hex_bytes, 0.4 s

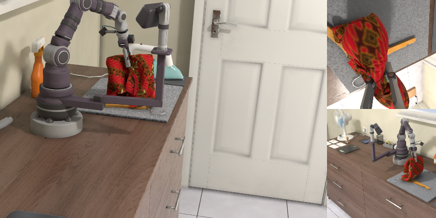R -97 529 1937, 20 94 28, 16 -31 94, 11. Camera 703, 2 34 94, 100 -6 0

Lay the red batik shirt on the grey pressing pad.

86F95BB6E79C7ED7F5EDB
